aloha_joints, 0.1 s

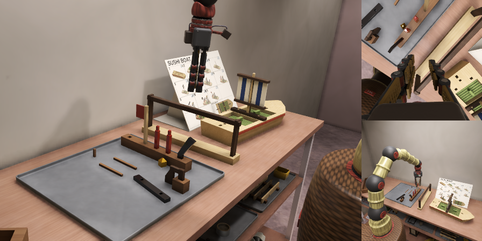R joints 12 11 26 86 1 55 -47, 610 -116 261, 2 1 -100, 56 -83 0, 30. Torso joints 253. Camera 133 919 562, 42 -84 -35, -88 -47 8
[0.208, 0.198, 0.460, 1.499, 0.022, 0.963, -0.820, 0.23, 0.253]

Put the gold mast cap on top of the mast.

[0.109, 0.229, 0.466, 1.480, 0.023, 0.947, -0.878, 0.23, 0.253]
